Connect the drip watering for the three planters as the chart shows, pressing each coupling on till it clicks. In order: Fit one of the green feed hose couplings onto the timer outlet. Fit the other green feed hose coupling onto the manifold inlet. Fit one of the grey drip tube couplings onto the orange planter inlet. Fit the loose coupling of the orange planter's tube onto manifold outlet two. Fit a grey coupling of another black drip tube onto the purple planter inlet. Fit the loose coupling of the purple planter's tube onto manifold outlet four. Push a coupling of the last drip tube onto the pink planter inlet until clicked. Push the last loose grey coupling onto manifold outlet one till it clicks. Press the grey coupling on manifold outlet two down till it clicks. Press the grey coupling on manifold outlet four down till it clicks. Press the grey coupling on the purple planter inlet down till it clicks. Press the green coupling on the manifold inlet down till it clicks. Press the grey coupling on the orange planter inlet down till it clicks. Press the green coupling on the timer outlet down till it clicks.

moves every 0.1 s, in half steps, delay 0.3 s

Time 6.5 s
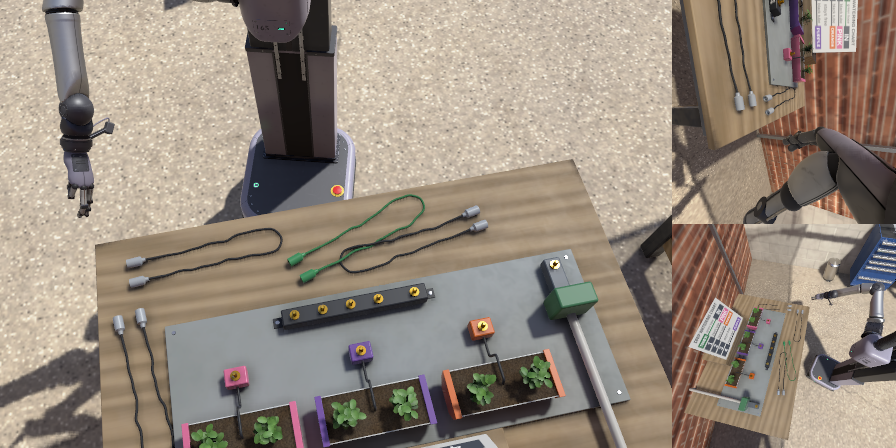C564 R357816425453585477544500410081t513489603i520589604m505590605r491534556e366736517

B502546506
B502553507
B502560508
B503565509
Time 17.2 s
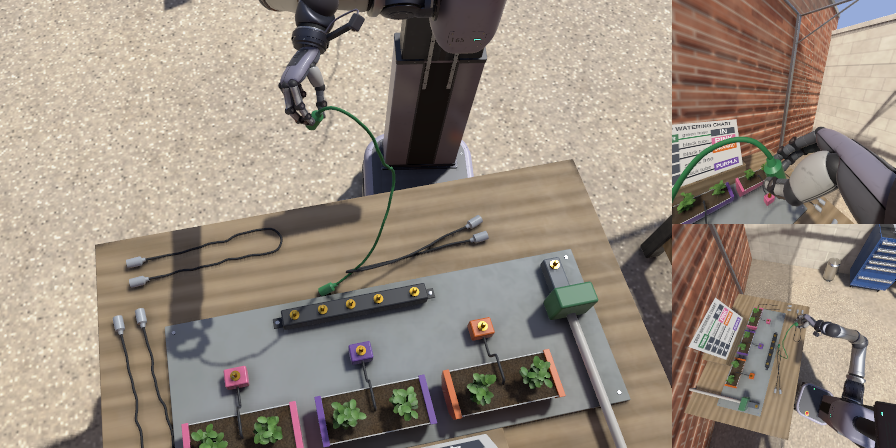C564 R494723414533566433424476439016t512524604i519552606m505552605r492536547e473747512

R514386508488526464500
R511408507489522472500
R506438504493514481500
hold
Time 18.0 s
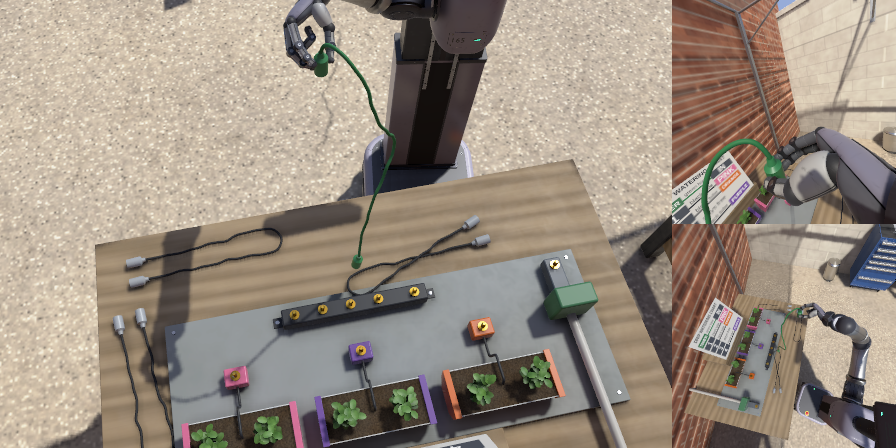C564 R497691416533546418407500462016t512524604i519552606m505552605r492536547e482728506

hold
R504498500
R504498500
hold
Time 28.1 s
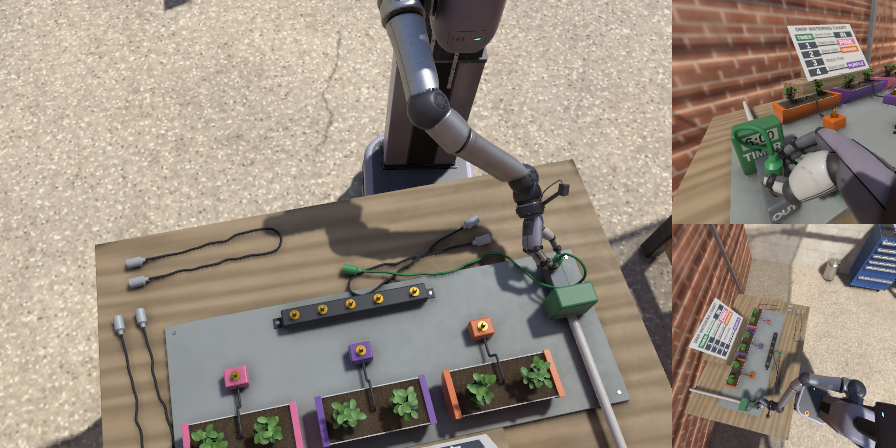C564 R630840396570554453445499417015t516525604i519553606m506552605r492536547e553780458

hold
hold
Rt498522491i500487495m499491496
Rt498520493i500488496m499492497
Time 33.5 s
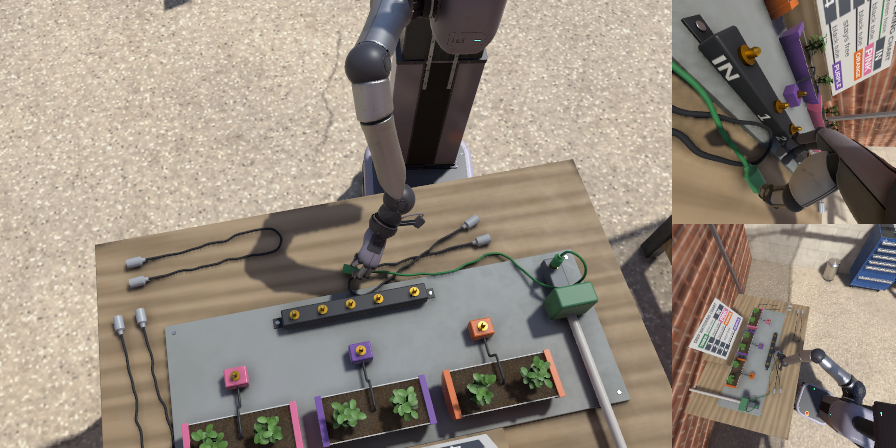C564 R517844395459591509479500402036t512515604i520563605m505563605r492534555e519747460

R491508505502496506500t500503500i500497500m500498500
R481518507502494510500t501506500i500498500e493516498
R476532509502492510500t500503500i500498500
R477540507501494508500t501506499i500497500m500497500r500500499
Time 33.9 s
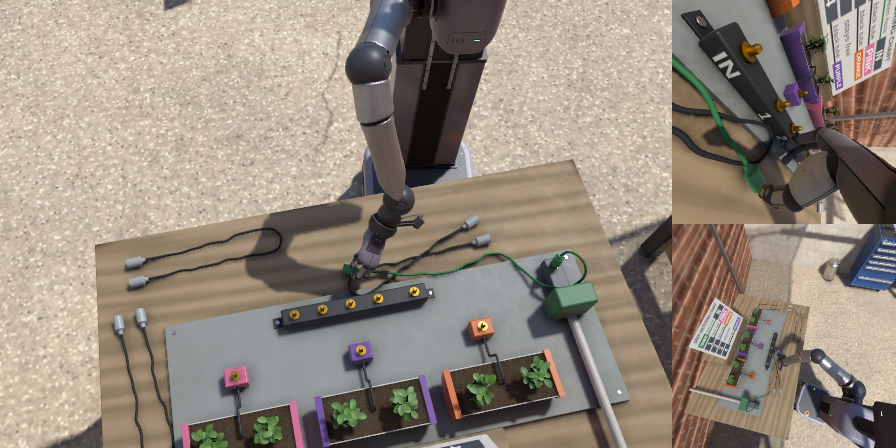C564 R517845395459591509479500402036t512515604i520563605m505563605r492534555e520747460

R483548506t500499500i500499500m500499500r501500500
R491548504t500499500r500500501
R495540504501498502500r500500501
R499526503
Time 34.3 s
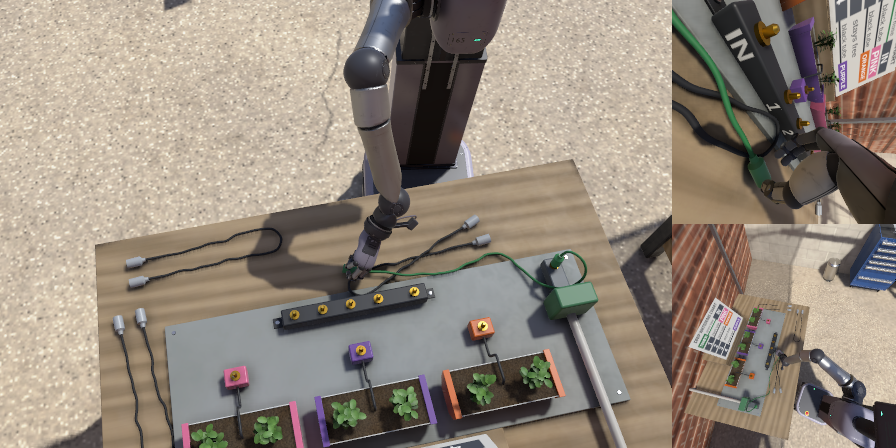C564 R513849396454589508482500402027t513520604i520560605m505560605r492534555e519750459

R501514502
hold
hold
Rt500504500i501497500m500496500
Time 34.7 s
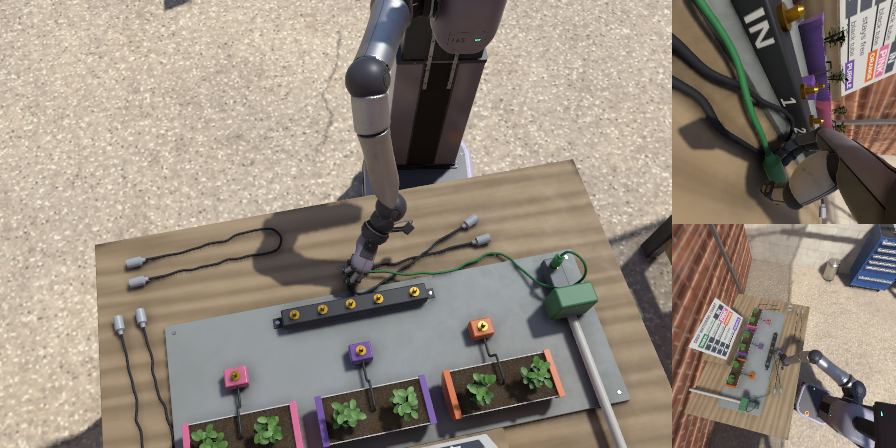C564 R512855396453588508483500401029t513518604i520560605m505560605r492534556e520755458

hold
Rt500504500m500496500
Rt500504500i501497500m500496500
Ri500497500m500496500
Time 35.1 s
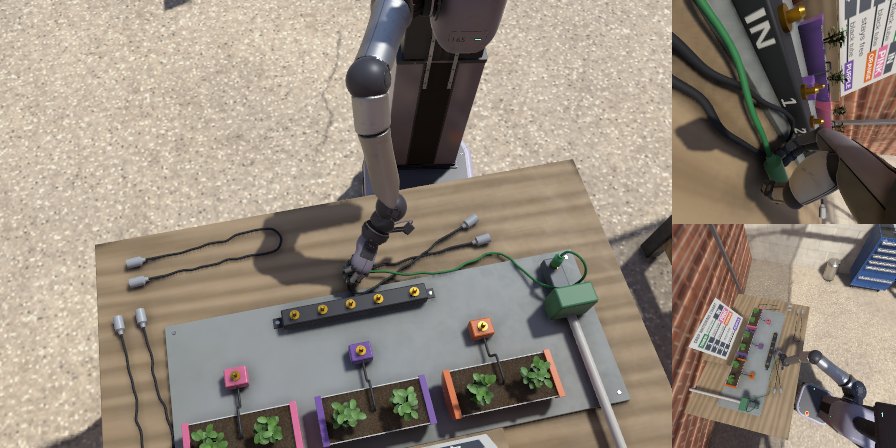C564 R512855396453588507483499401026t513520604i519559605m505558605r492534556e520756458

Rt500499500i500501500m500498500
Rt500506499i500497500m500497499r500500499
Rt501514496i500493499m500493497r500500497
Rt502520493i500490498m499491496
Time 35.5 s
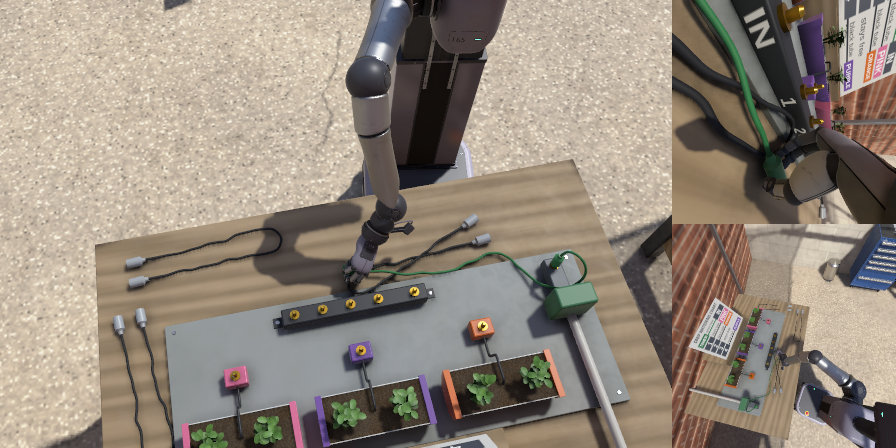C564 R512855396453588507483499401021t513523604i519558605m505555605r492534556e520756458

Rr500500497
Rm499490496r500500498
Rr500500498
Rt501515495r500500498
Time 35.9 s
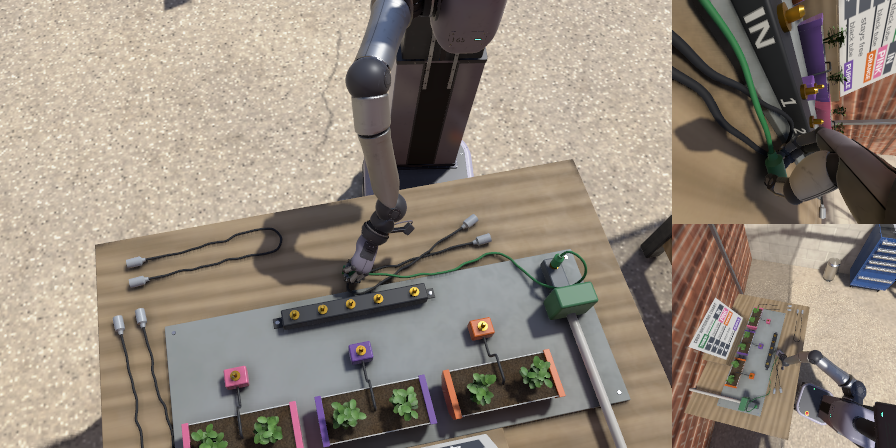C564 R512855396453588507483499401016t513527603i519557605m505555605r492534553e520756458

Rr500500498
hold
R500504506501500497500t501516495i500491498m500489496r500500498
R501484508497504493500
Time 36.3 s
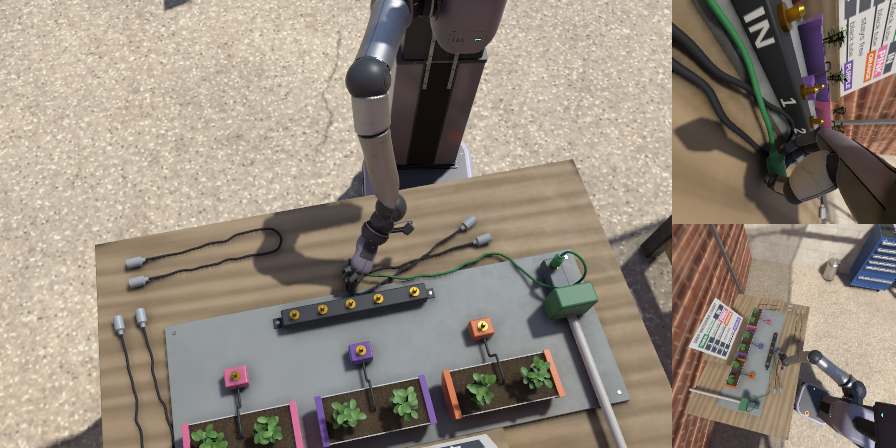C564 R512855396453588507483499401016t514528603i519557605m504555605r492534551e520756458

R501464508492508486500
R502448506484514476500t500516494i499490498r500501499
R504440505477518468500
R506440504473520463500
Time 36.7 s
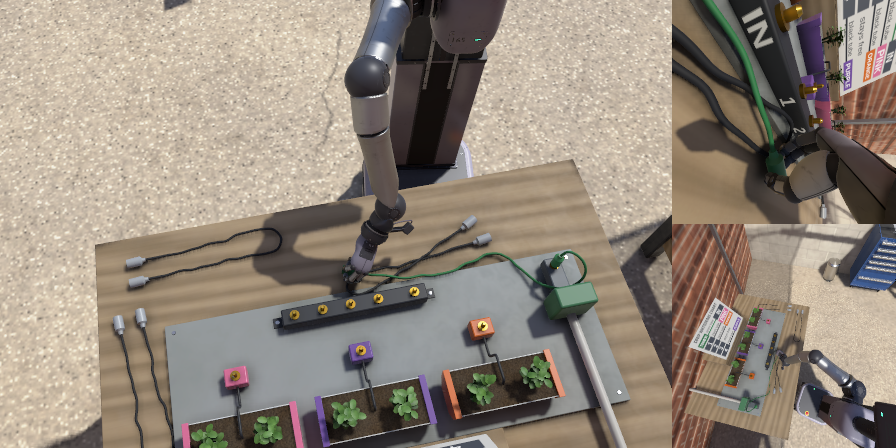C564 R512854396455589507483498402016t514527604i520556605m505555605r492534549e519755458

R507444506472522461500
R508446505470522460500t501518494m500489496r500501499
R513448506470522460500
R515448505470522460500
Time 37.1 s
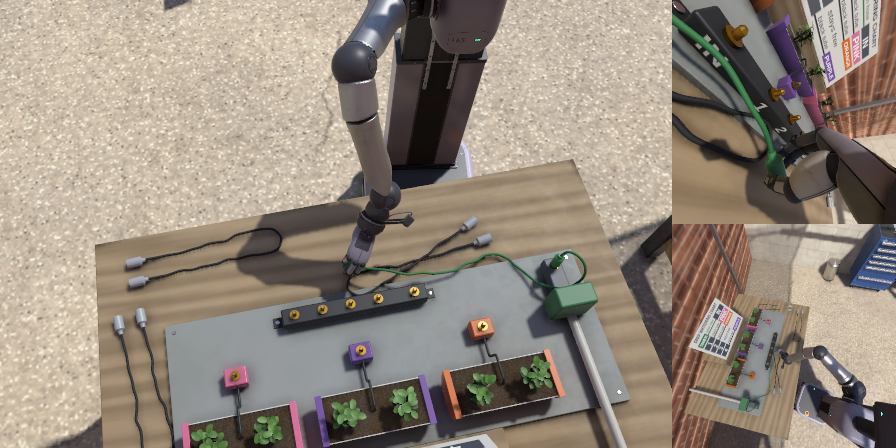C564 R513846396469595500473491404016t514527604i520555605m505555605r492535548e513749462

R517450506470522460500
R522452507470522460500
R526454505470522460500e443512541
R528458506470522460500e447518540
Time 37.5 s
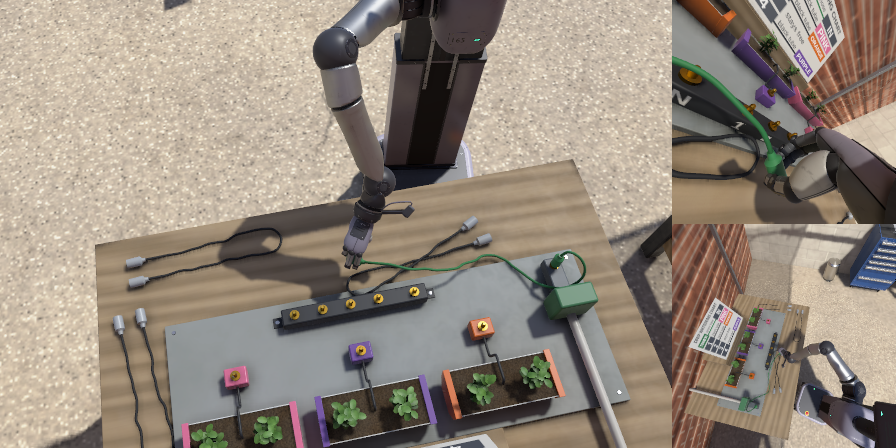C564 R515839397489599487460484410016t514526604i519555605m505554605r492536547e504745468

R532462505470522460500e453522535
R534466506470522460500
R541470506470520460500
R543476505470522460500
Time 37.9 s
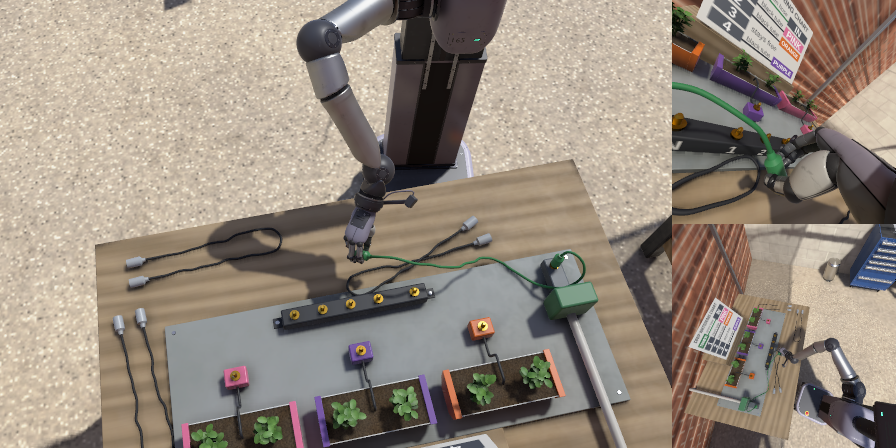C564 R519832397507596472446480418016t514526604i519555605m505554605r492536547e495746474

R544482504469522458500
R546488504469522458500
R550494502469522458500
R550500502470522460500
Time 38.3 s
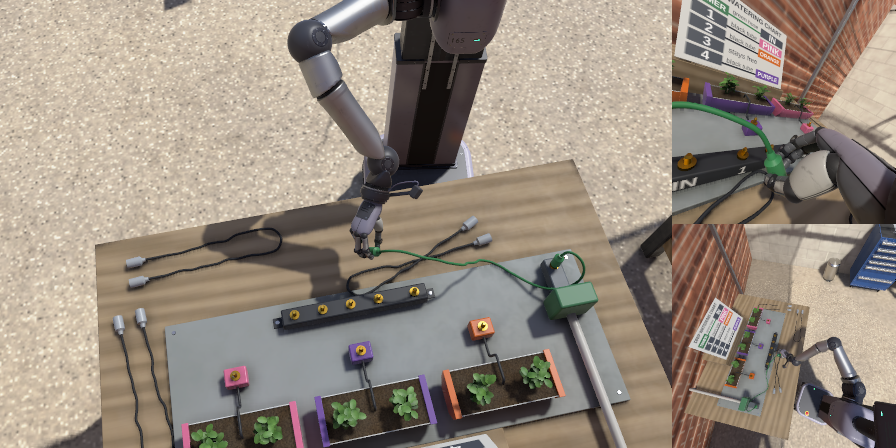C564 R525828397522587456433481428016t514526604i519555605m505554605r492536547e490750477

R551506500470522460500
R549514499470522460500
R547520495469522458500
R540528493469522458500
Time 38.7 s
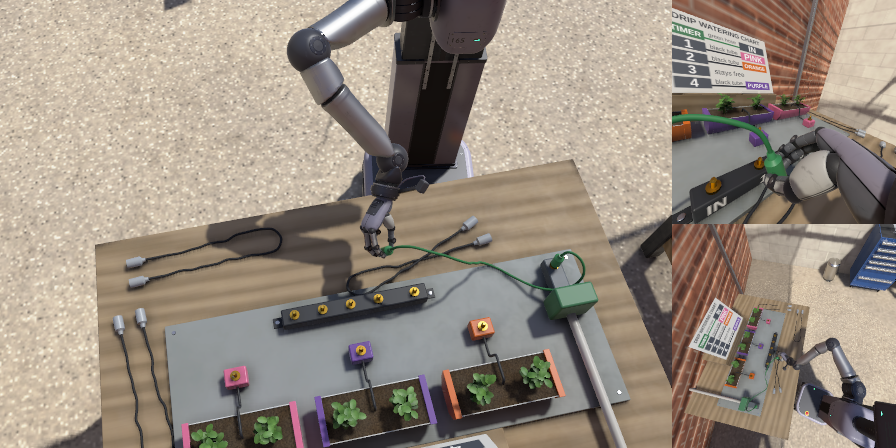C564 R532827397533573440422486440016t514526604i519555605m505554605r492536547e490755477

R535534491470520460500
R523528493478514470500
hold
hold
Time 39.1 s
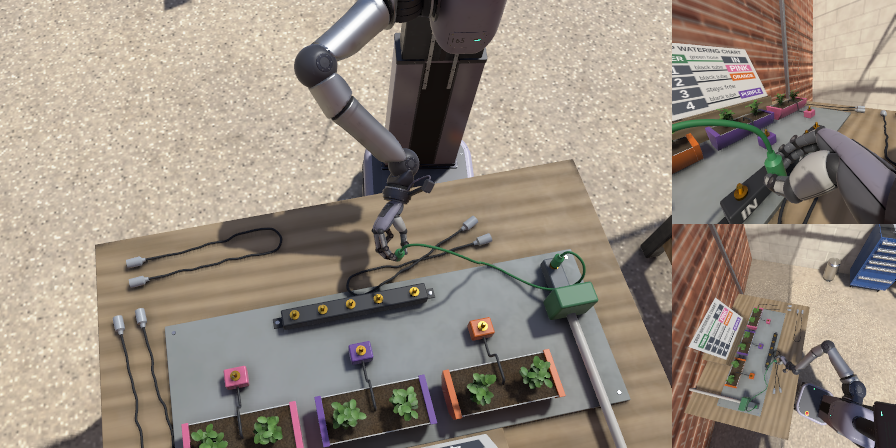C564 R539829395538555426413495451016t514526604i519555605m505554605r492536547e493763473

hold
hold
hold
R511500483497500503500t502522491i499491497m500488495
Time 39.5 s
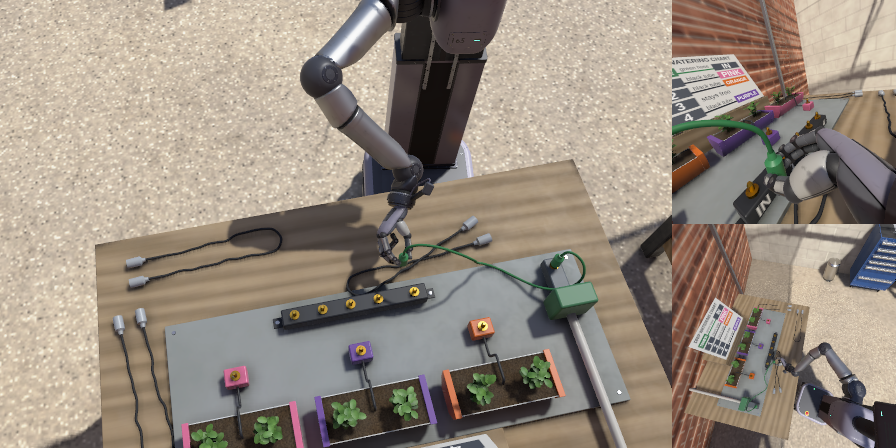C564 R541832394540545420411500455016t514526604i519555605m505554605r492536547e496768471

R521500464496500506500t503527487i499488495m499485493
R531502446492500507500t503528486i499487495
R537506435492500507500t503529487i498486496m499483493
R537514435492500507500t503528487
R532520443492502507500
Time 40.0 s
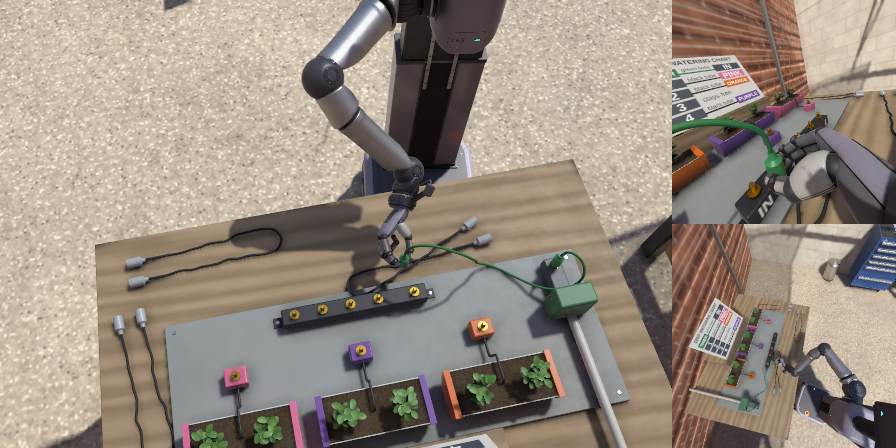C564 R542832391539545420411498455015t514527604i520555605m504555605r492536547e499769468

R522522462
R512522481
R506522493499500503500
R503524501
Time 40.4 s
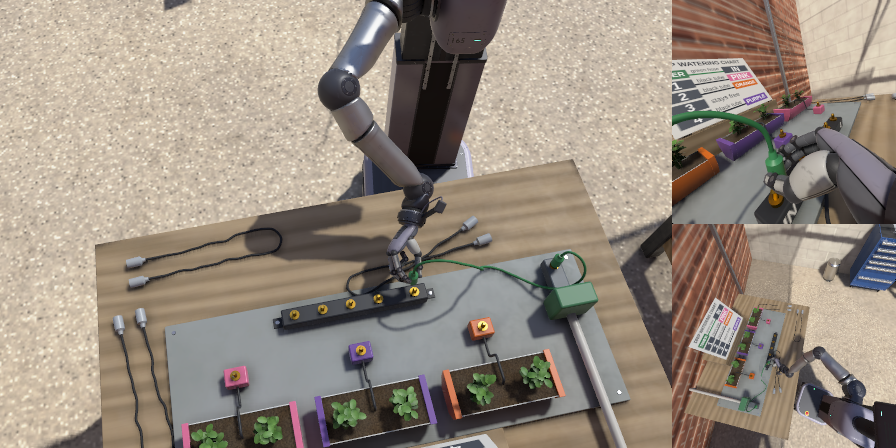C564 R547834382538543418411494455015t515527604i519555605m504554606r492536547e506772464

R501526502
R503528503
R503528501
R503526501t500529486i499486494m501485493
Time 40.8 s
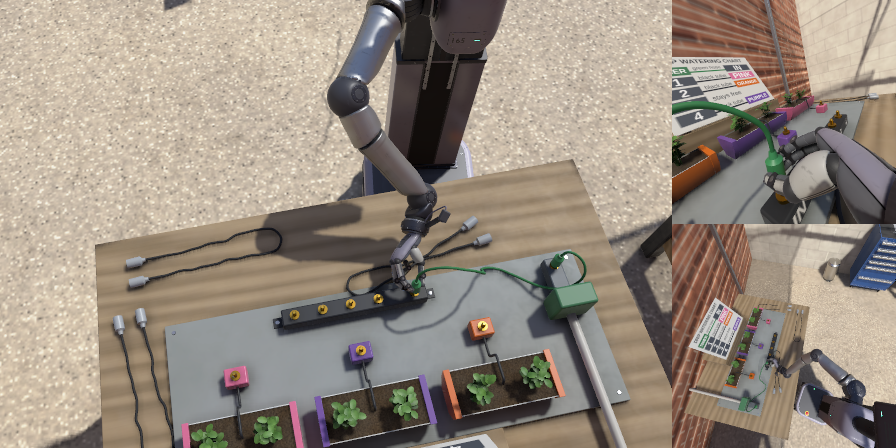C564 R548838380537543417411492456015t515527604i519555605m504553606r492536547e510775463

R503524501
hold
hold
hold
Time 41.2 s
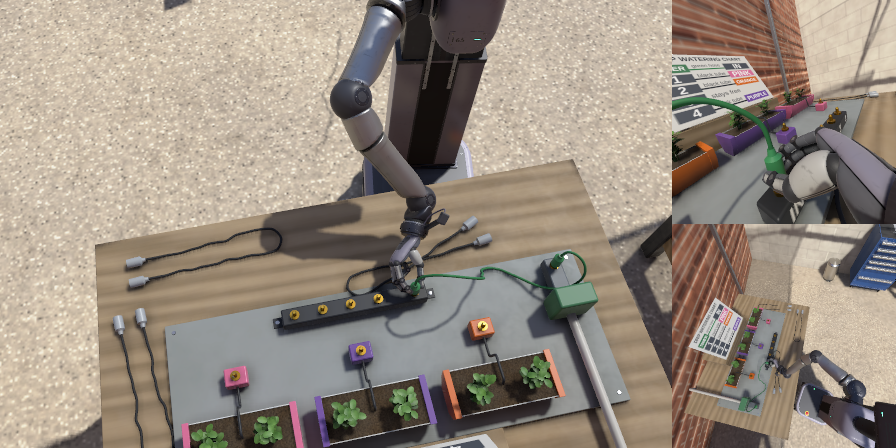C564 R548841380536542417411491456014t517528604i520556606m504553605r492536547e512777462

Rt497528487i497485495
hold
R502506499
R502502499
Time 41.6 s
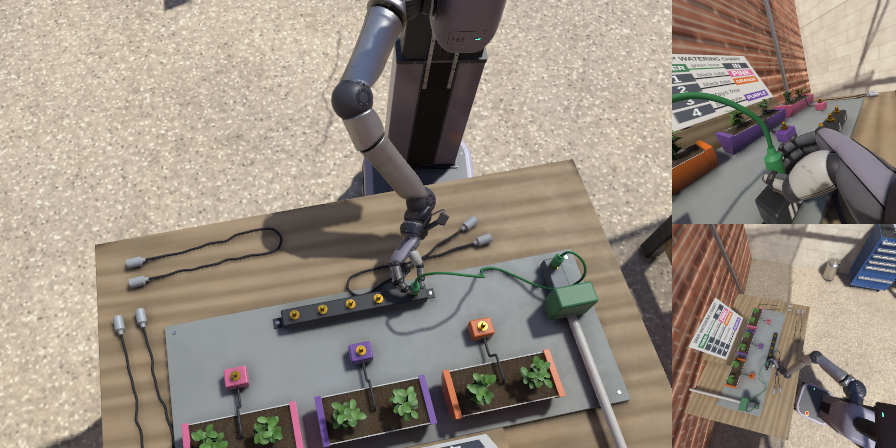C564 R548842380536542417411491456014t518528604i521556605m506553605r492536547e512778462

R502496499
R502492499
hold
Rt497528486
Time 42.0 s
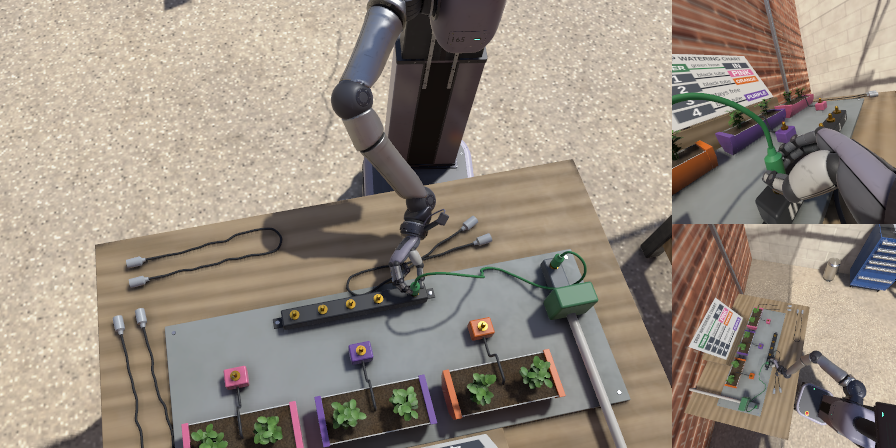C564 R548841380536542417411491456015t517528604i520556605m506553605r492536547e512778462

hold
Ri499487496
hold
hold
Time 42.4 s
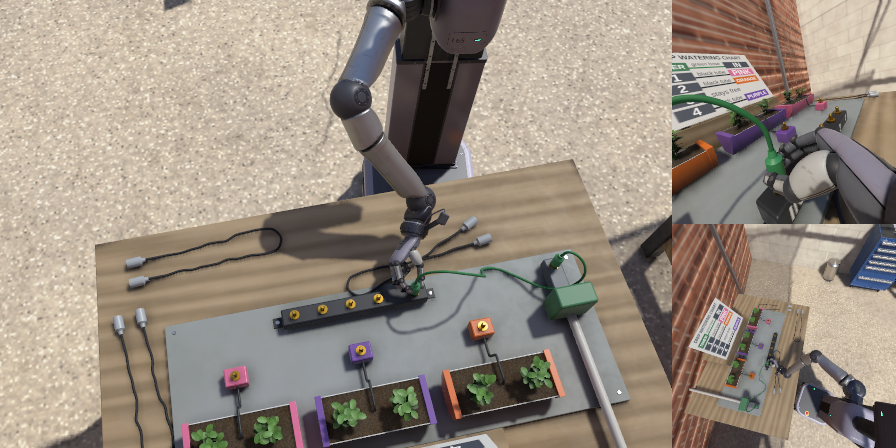C564 R548841380537543418411491456015t515527604i519555605m506554605r492536547e511777462

R500500500
R500502500t500523491i499491497m499488495
Rt500508498i500497499m500496499
Rt500499500i500501500m500501500
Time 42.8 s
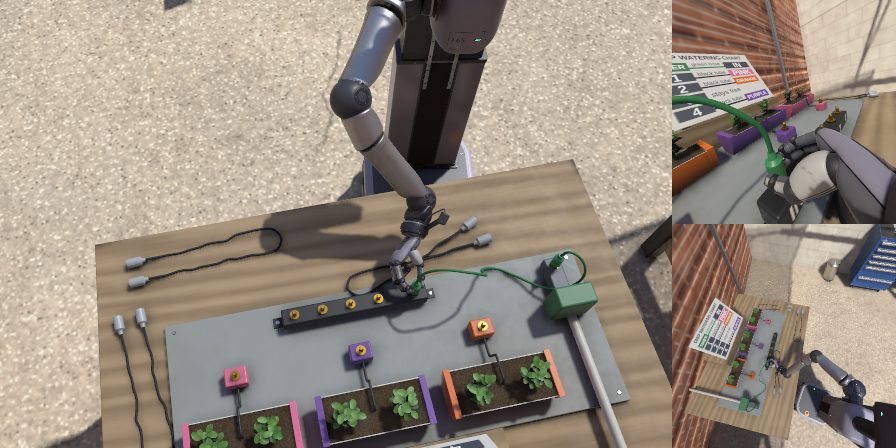C564 R548841380537543418411492456015t513526604i520554605m506553605r492536547e511777462

Rt500498500i500502500m500502500
Rt499498500i500503500m500503500
Rt499497500i500504500m500504500
Rt499491500i500508501m500508500r500499504
Ri500506501
Rt499495500i500503500r500499505
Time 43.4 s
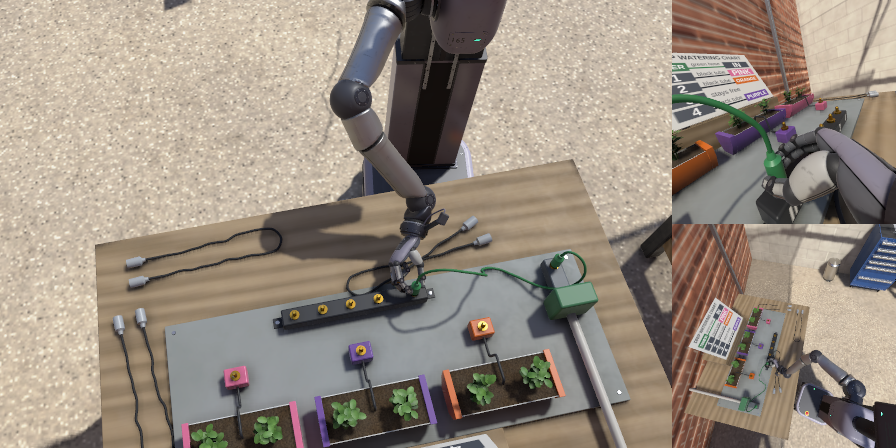C564 R548841380537543417411491456021t514523604i520556605m506556605r492536547e512777462

Rr500499505
hold
Ri500501500
Rr500500501
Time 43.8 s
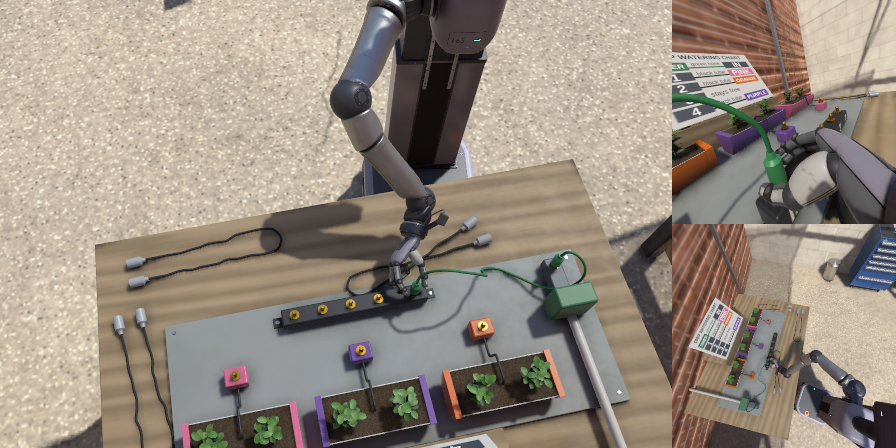C564 R548841380537543417411491456036t513515605i520563606m506563606r492535551e512777462

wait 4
R503498503
hold
hold
hold
R495480521500498500500e476492509
R487462539501494502500
R480446555502482506500
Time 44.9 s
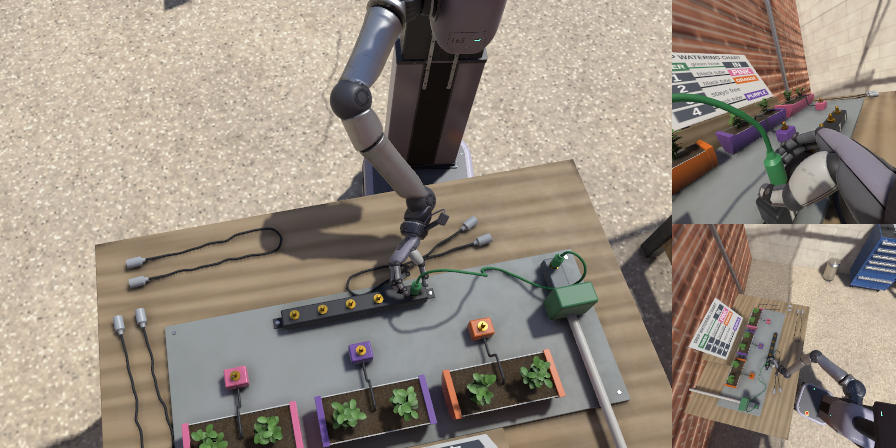C564 R548841380537543417411491456036t512515605i520564605m506564606r492534555e512777462

R478438562504468511500
R482440560508458516500
R486442554509452518500
R489446551509450518500
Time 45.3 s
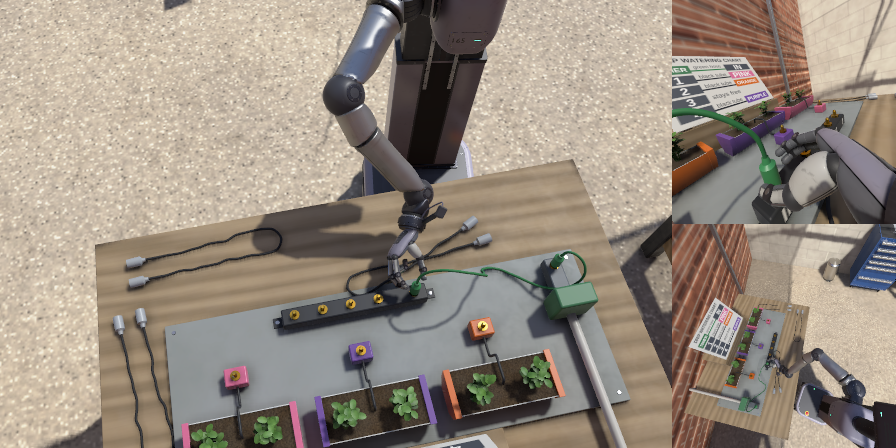C564 R546837384538544419412491454036t512515605i520564605m506564606r492534555e506774464

R492448548509448518500
R494448547509448518500
R496448546510448520500
R498448546510448520500
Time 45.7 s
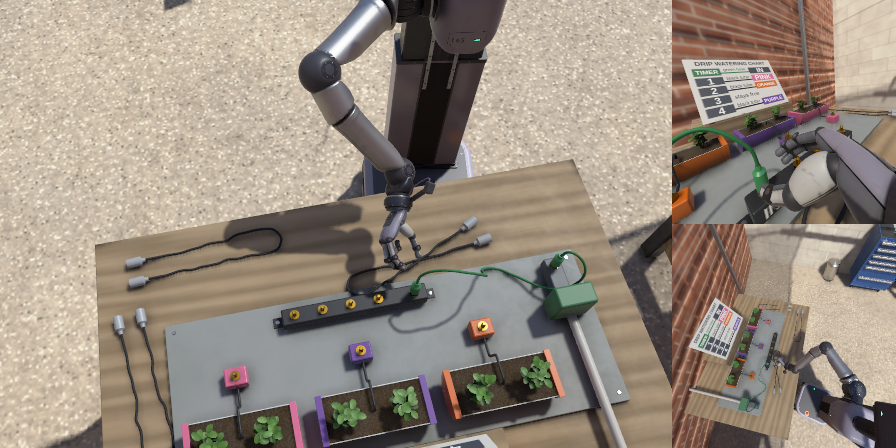C564 R544829392552551431426486435036t512515605i520564605m506564606r492534555e494764472

R501448547510448520500
R501448547512448519500
R503448546511448517500
R504450545511448517500
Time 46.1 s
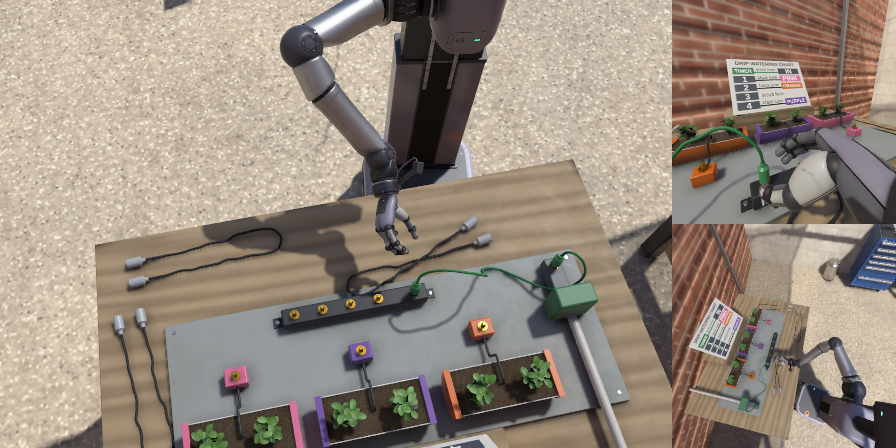C564 R543822400562559449447484417036t512515605i520564605m506564606r492534555e485756482

R507450547509448518500
R509452546510448520500
R510452548510448520500
R512454549510448520500
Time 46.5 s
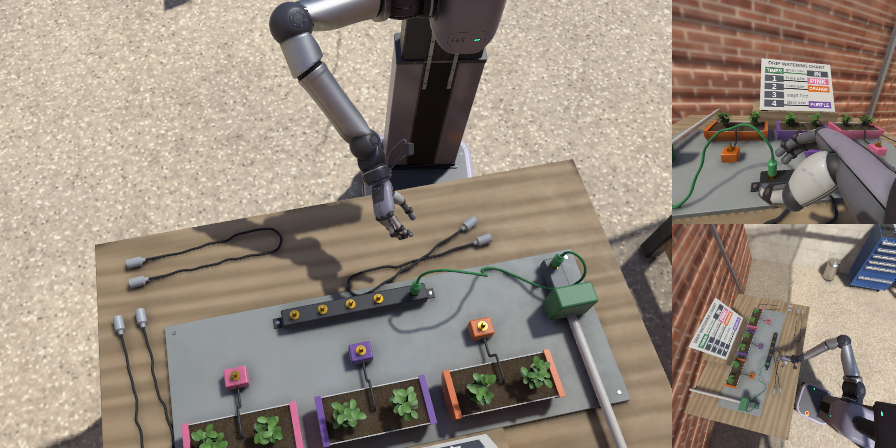C564 R543814407567568470473485405036t512515605i520564605m506564606r492534555e480749491

R513458551512448519500
R518468553512448519500
R520482552512448519500
R519506544510448520500
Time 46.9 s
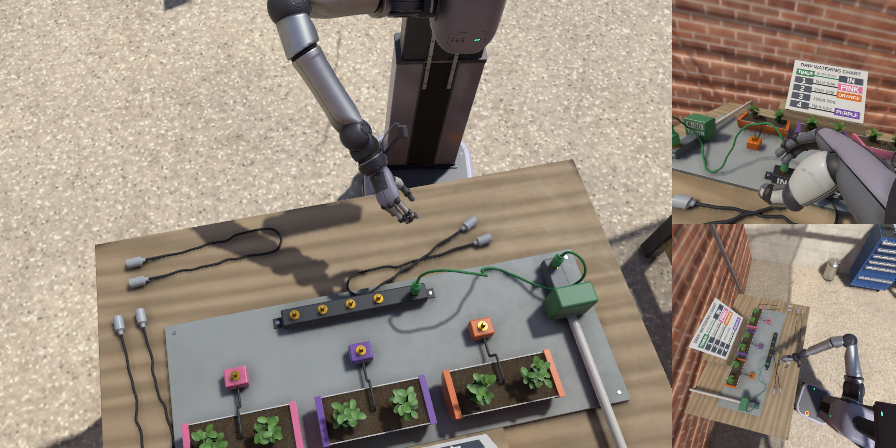C564 R545808415565575491501488401036t512515605i520564605m506564606r492534555e480741496

R516528530509452518500
R511530517507464512500
R507522508505478507500
hold
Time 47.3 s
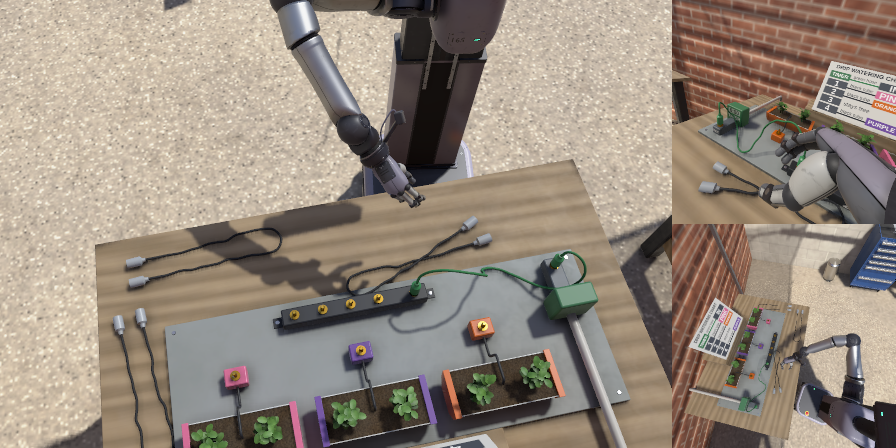C564 R547804423557581512528495404036t512515605i520564605m506564606r492534555e481737497

hold
hold
hold
hold
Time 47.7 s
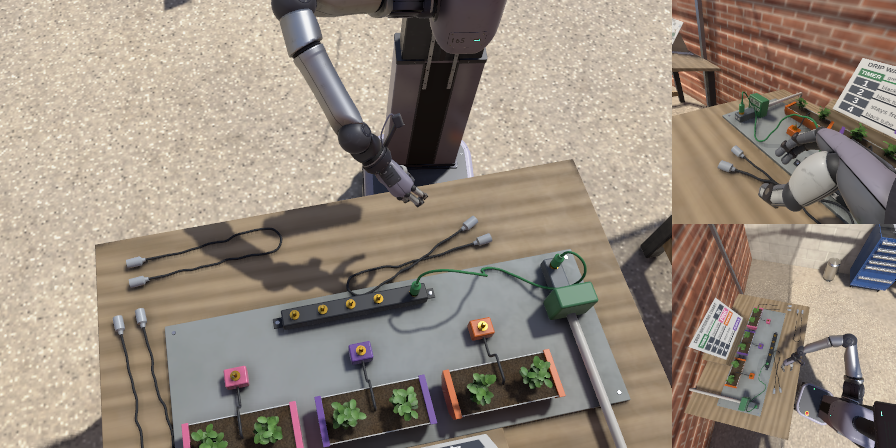C564 R548808425550583523543499410036t512515605i520564605m506564606r492534555e483738493

B501509505
B503525512
R507498502 B504541520
B505549524
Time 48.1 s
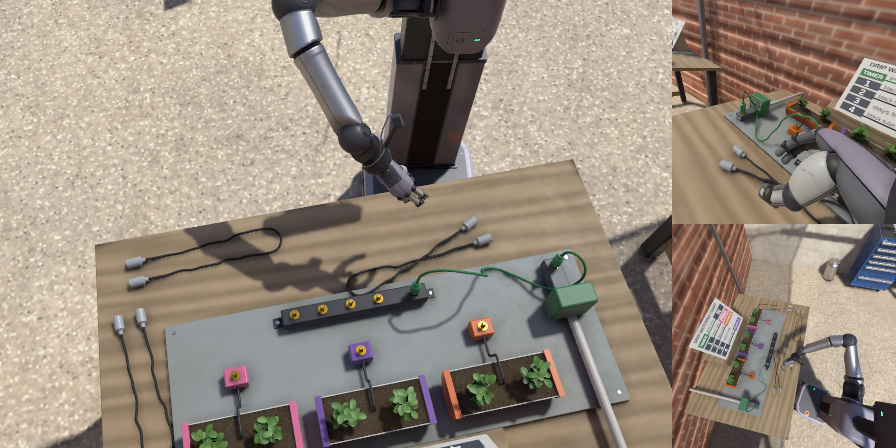C564 R548808426550584524544500410036t512515605i520564605m506564606r492534555e483738493

B504549525
B504540520
B502524512
hold
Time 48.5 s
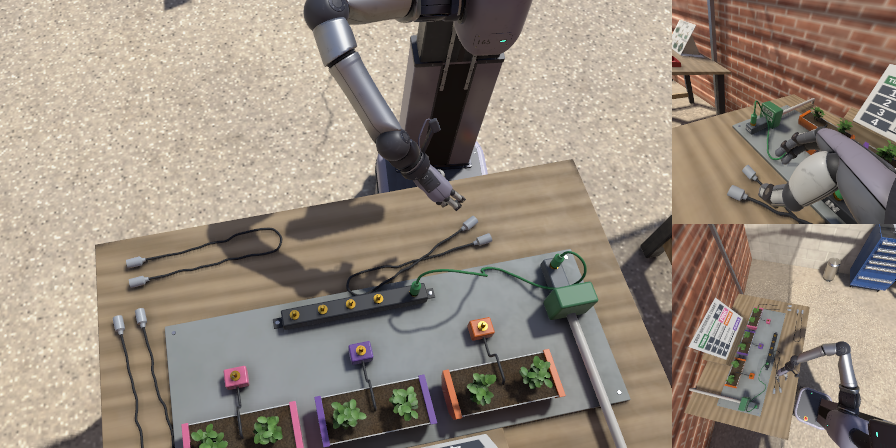C564 R572808423548584526549500413036t512515605i520564605m506564606r492534555e499738487

hold
hold
hold
hold
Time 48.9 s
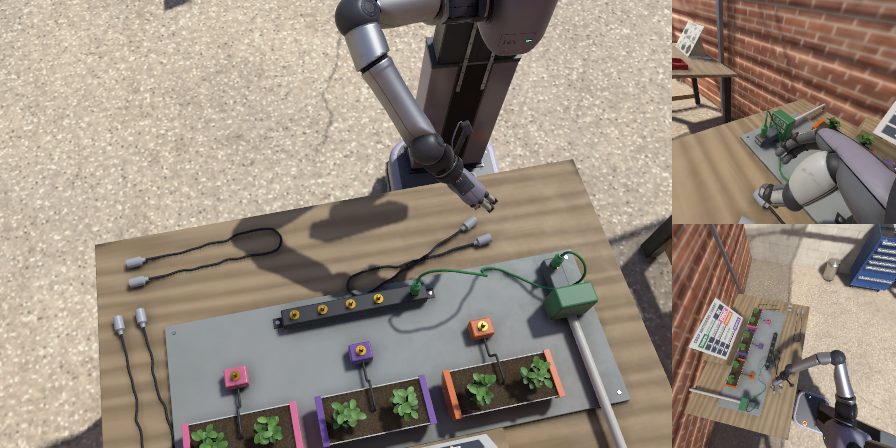C564 R584808422547584528551500414036t512515605i520564605m506564606r492534555e513738483

hold
hold
hold
R498520501500498500500
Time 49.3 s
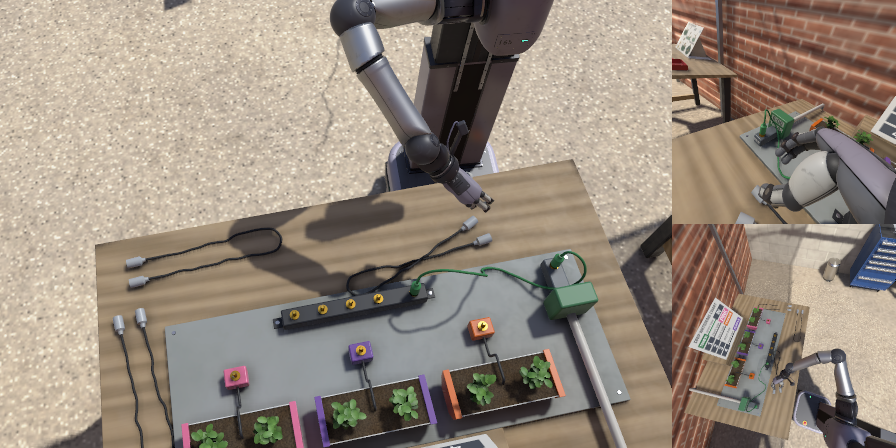C564 R583808422547584528551500414036t512515605i520564605m506564606r492534555e512738484

R496542501500496500500
R493570503500494500500
R488592502500492500500
R486610503500490500500
